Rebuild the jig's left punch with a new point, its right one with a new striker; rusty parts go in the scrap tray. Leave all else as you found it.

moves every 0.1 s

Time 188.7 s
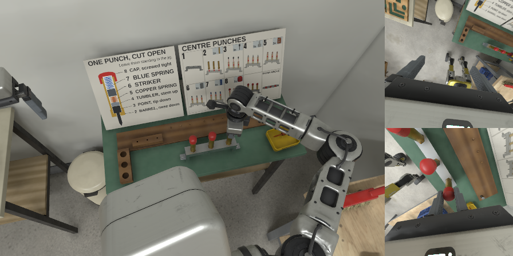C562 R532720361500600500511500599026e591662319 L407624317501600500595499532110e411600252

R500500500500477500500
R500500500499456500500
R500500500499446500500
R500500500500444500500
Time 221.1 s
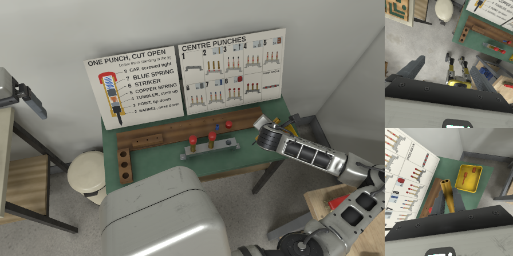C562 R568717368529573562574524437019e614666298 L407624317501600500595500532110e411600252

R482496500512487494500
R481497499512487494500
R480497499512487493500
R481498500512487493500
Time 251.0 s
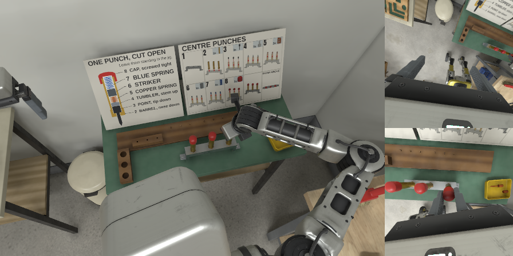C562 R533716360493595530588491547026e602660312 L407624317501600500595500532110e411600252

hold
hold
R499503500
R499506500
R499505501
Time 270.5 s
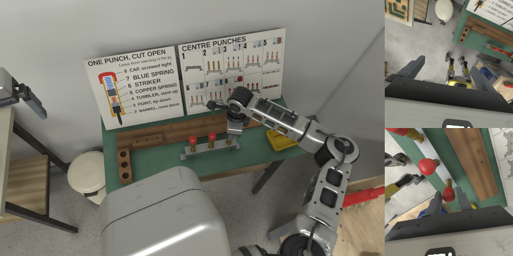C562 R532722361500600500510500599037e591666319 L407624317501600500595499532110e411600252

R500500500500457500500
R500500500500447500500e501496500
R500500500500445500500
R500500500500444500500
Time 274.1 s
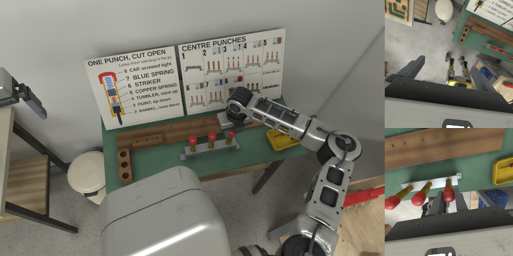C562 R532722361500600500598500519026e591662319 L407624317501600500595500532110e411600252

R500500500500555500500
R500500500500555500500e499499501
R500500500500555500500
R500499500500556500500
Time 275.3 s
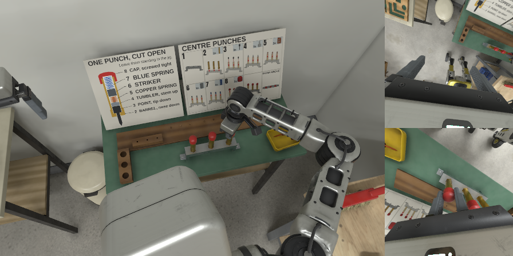C562 R532722361500600500435500424026e591663319 L407624317501600500595500532110e411600252

R500499500500556500500
R500499500500556500500
R500499500500556500500
R500499500500557500500e500500500
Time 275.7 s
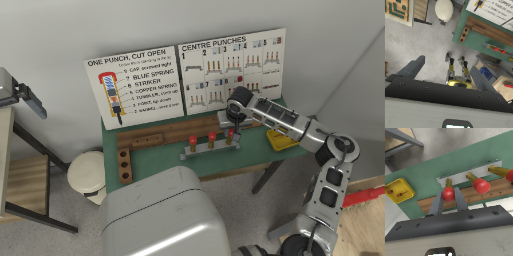C562 R532722361500600500400500495027e591665319 L407624317501600500595500532110e411600252

R500500500500556500500
R500500500500556500500
R500500500500557500500e500501500
R500500500500557500500
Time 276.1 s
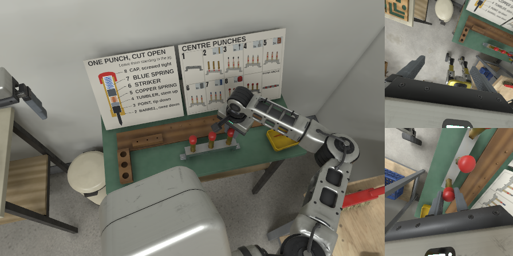C562 R532722361500600500428500570027e591665319 L407624317501600500595500532110e411600252

R500500500500557500500
R500500500500556500500e500500500
R500500500500552500500
R500500500500534500500
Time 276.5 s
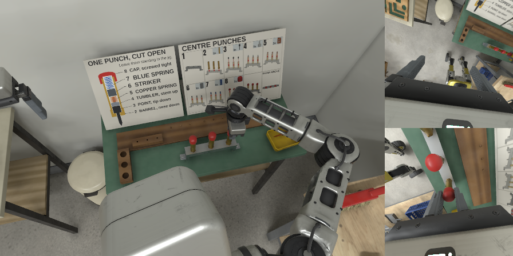C562 R532722361500600500491500600027e591665319 L407624317501600500595500532110e411600252

R500500500500514500500
hold
hold
R500500500500500500514
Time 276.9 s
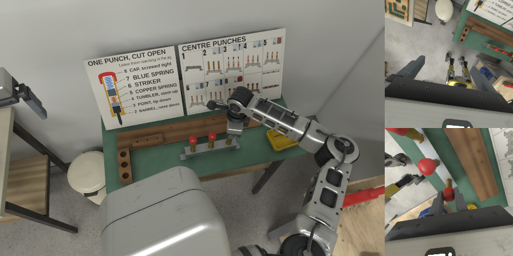C562 R532722361500600500512500599026e591665319 L407624317501600500595500532110e411600252

hold
hold
hold
R500499500
R500496500
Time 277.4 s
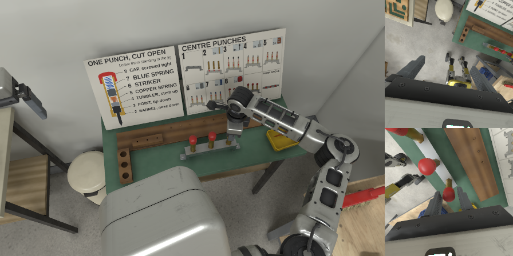C562 R532722361500600500512500599040e591665319 L407624317501600500595500532110e411600252

R500491500
R500484500
R500480500
R500482500
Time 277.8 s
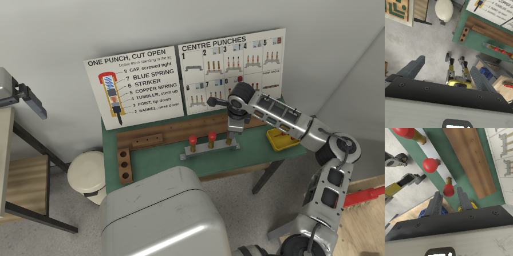C562 R532715361500600500512500599040e591663319 L407624317501600500595500532110e411600252

R500488500
R500494500
hold
hold
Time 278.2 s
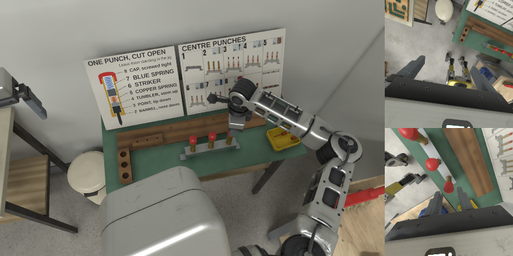C562 R532712361500600500512500599040e591662319 L407624317501600500595500532110e411600252

R500500500500482500500
R500500500500463500500
R500500500500455500500e501495500
R500500500500455500500
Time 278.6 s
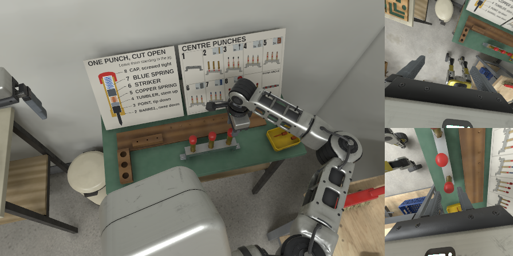C562 R532712361500600500469500595040e591662319 L407624317501600500595500532110e411600252

R500500500500455500500
R500500500500455500500
R500500500500455500500
R500500500500455500500
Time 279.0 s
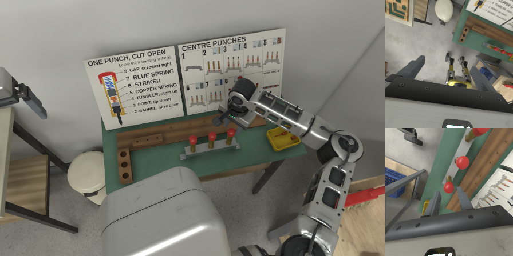C562 R532712361500600500422500562040e591661319 L407624317501600500595500532110e411600252

R500500500500455500500
R500501501500458500500e500498500
R500507501500474500500
R500513500
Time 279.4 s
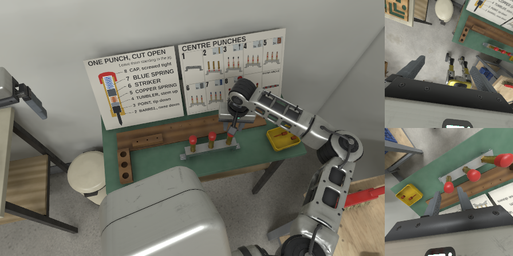C562 R532713361500600500400500503040e591661319 L407624317501600500595500532110e411600252

R500518499
R500519500500500500500
R500515500
R500509500
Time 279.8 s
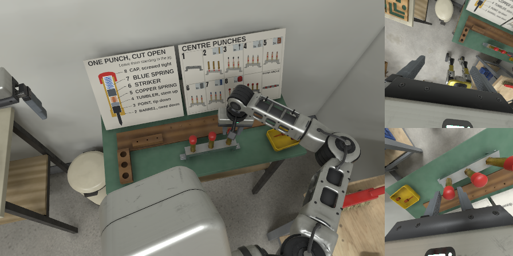C562 R532721361500600500400500502040e591664319 L407624317501600500595500532110e411600252

R500504500
hold
hold
R500500500500500500460
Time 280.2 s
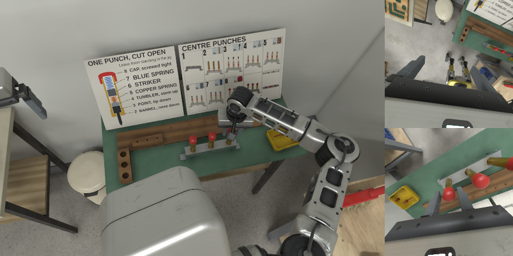C562 R532722361500600500400500502040e591665319 L407624317501600500595500532110e411600252

hold
hold
hold
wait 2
R500500500500519500500
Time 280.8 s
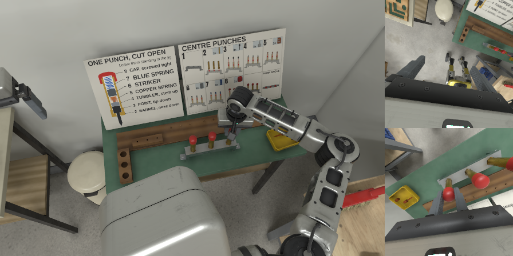C562 R532722361500600500400500505026e591665319 L407624317501600500595500532110e411600252

R500500500500537500500
R500500500500545500500e499499501
R500500500500546500500
R500500500500546500500
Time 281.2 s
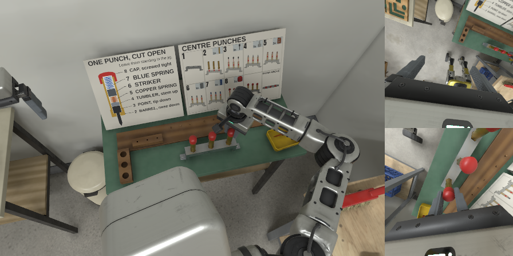C562 R532722361500600500423500564026e591665319 L407624317501600500595499532110e411600252

R500500500500546500500
R500500500500547500500
R499500500500546500500e500499500
R500500500500546500500
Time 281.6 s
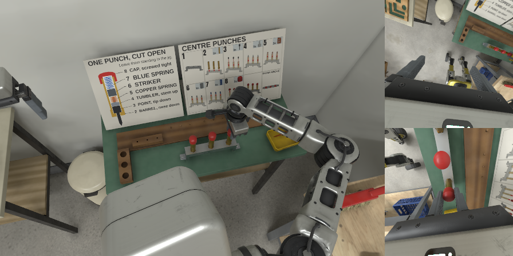C562 R532722361500600500479500598027e591666319 L407624317501600500595500532110e411600252

R500500500500543500500
R500500500500528500500
hold
hold
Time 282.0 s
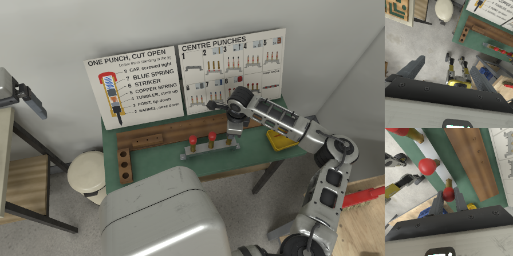C562 R532722361500600500512500599026e591666319 L407624317501600500595500532110e411600252

hold
R500500500500500499511
hold
hold
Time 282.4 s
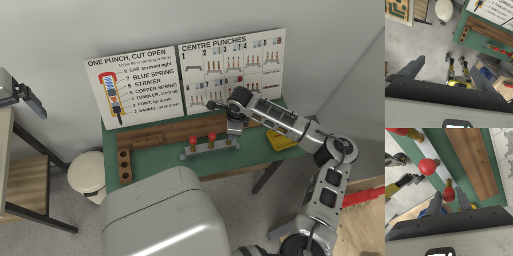C562 R532722361500600500512500599037e591666319 L407624317501600500595500532110e411600252

hold
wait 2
R500500500500477500500
R500500500500454500500
R500500500500445500500
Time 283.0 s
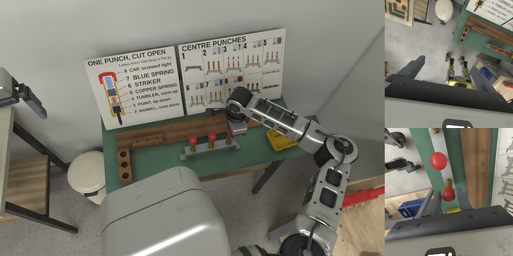C562 R532722361501600500479500598037e591666319 L407624317501600500595500532110e411600252

R500500500500444500500e501496500
R500500500500444500500
R500500500500444500500
R500500500499444500500
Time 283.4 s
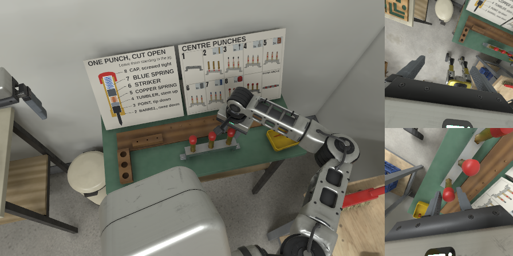C562 R532722361500600501414500550037e591665319 L407624317501600500595500532110e411600252

R500500500499444500500e499497501
R500500500500444500500
R500500500500444500500
R500500500500444500500
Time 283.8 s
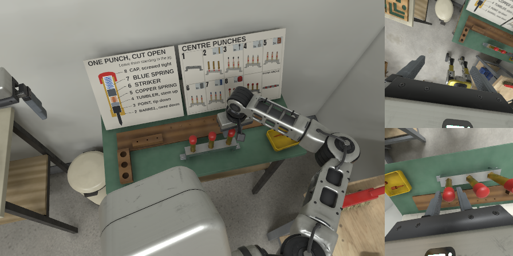C562 R532722361500600500405500470037e591664319 L407624317501600500595500532110e411600252

R500500500500445500500e501496500
R500500500500445500500
R500500500500444500500
R500500500500444500500
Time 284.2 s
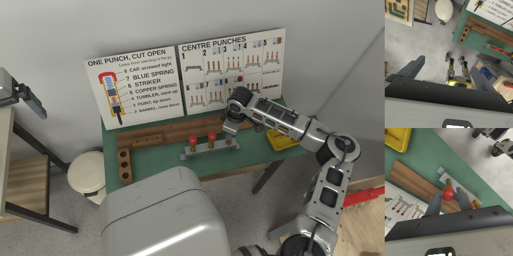C562 R532722361500600500467500405037e591664319 L407624317501600500595499532110e411600252

R500500500500444500500
R500500500500444500500e501495500
R500500500501444500500
R500499500501444500500
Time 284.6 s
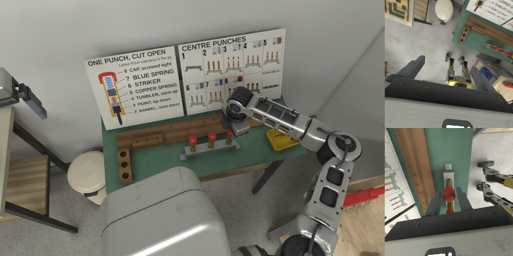C562 R532722361500600500548500412037e591662319 L407624317501600500595499532110e411600252

R500500500500444499500
R500500500500444499500
R500500500500444500500
R500500500500444500500e499497501
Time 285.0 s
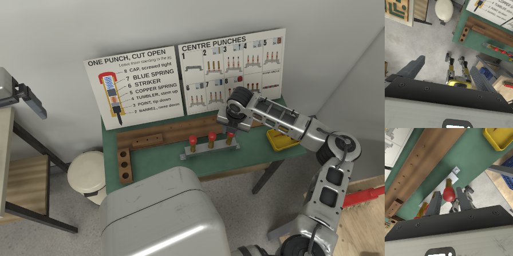C562 R532722361500600500597500477037e591663319 L407624317501600500595500532110e411600252

R500500500500444500500
R500500500500444500500
R500500500500448500500
R500500500500467500500
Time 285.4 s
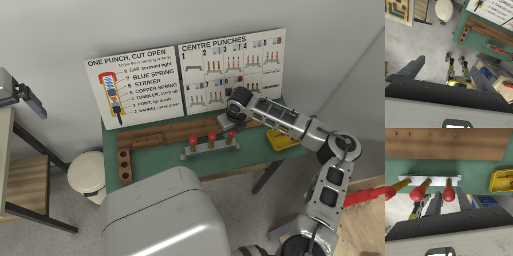C562 R532721361500600500586500551037e591662319 L407624317501600500595500532110e411600252

hold
hold
R500500500500500500463
hold
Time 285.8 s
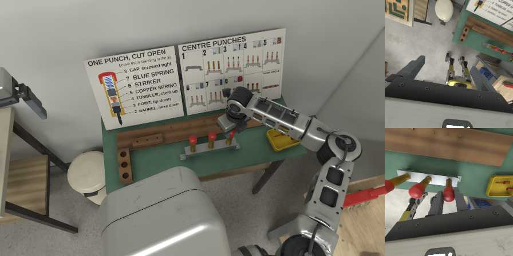C562 R532722361500600500584500555026e591662319 L407624317501600500595500532110e411600252

hold
hold
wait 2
R500500500500523500500e499497501
R500500500500547500500
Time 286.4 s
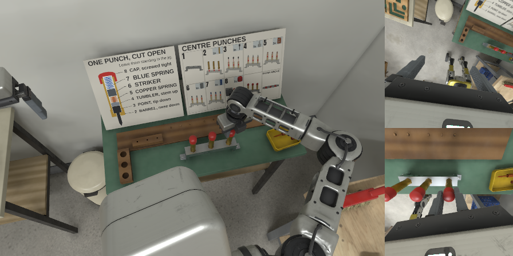C562 R532722361500600500594500535026e591662319 L407624317501600500595500532110e411600252

R500500500500556500500
R500500500500557500500
R500500500500557500500
R500500500500557500500e500499500
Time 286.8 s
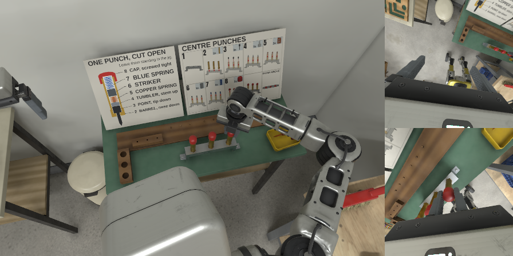C562 R532722361500600500593500464025e591663319 L407624317501600500595500532110e411600252

R500500500500557500500
R500500500500557500500
R500500500500557500500
R500500500500557500500e500500500
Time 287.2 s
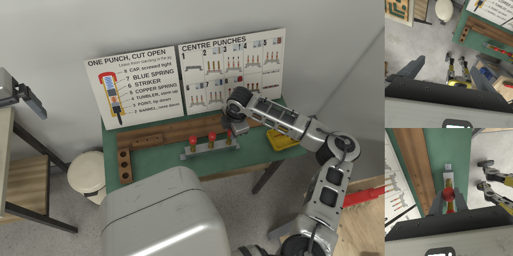C562 R532722361500600500527500404027e591663319 L407624317501600500595500532110e411600252

R500500500500557500500
R500500500500558500500
R500500500500558500500
R500500500501557500500e500500500
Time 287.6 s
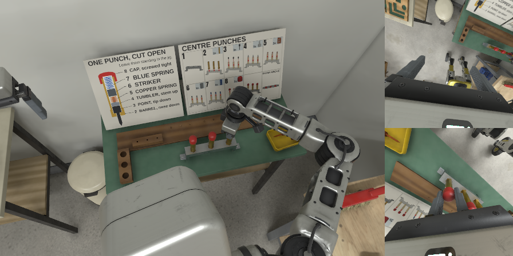C562 R532722361500600500446500416027e591664319 L407624317501600500595500532110e411600252

R500500500501557500500
R500500500500557501500
R500500500500557501500
R500500500500557500500e500500500
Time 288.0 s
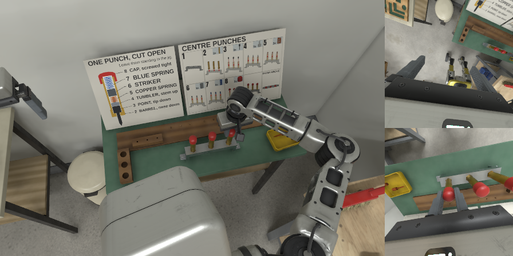C562 R532722361500600500402500482027e591665319 L407624317501600500595500532110e411600252

R500500500500558500500
R500500500500558500500
R500500500500557500500
R500500500500557500500e500500500
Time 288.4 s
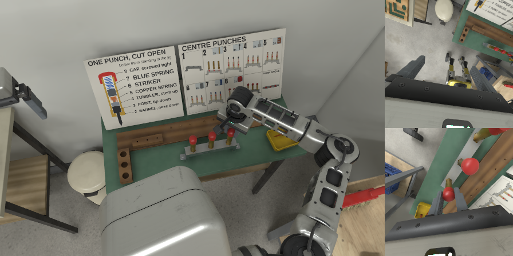C562 R532722361500600500421500561026e591665319 L407624317501600500595500532110e411600252

R500500500500557500500
R500500500500557500500
R500500500500557500500
R500500500500553500500e500501500
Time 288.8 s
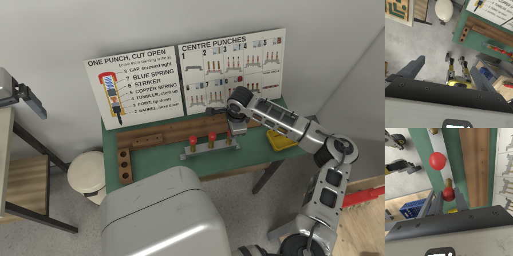C562 R532722361500600500491500600027e591666319 L407624317501600500595499532110e411600252

R500500500500535500500
hold
hold
hold
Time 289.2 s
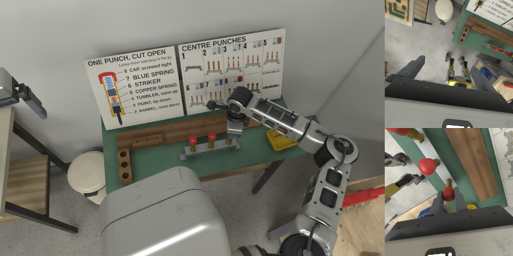C562 R532722361500600500512500599026e591666319 L407624317501600500595500532110e411600252

R500500500500501500514
hold
hold
hold
R500497500
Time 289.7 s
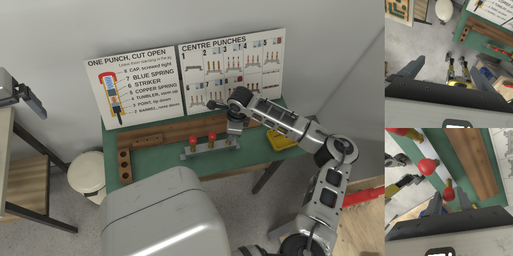C562 R532721361500600500513500599040e591666319 L407624317501600500595500532110e411600252

R500492500
R501484499
R502475497
R507470493500500500540
